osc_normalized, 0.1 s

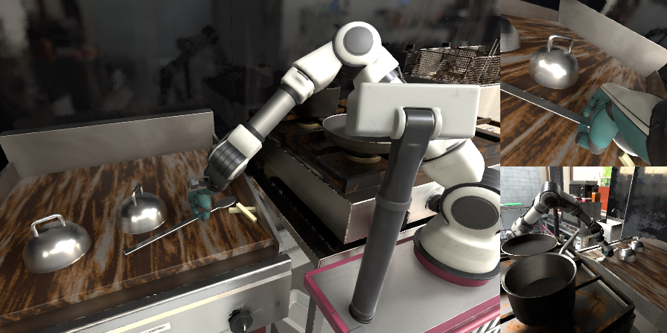R 625 450 9, -10 14 -99, 97 25 -6, 5, tips 17 32 106, 18 61 108, 7 45 63, -10 43 55. Camera -6 533 497, 83 -32 -46, -36 -93 -1

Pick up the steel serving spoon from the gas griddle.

[-0.021, 0.031, 0.001, 0.005, -0.014, -0.032, 1.00, 0.000, 0.000, 0.000, 0.000, 0.000, 0.000, 0.000, 0.000, 0.000, 0.000, 0.000, 0.000]
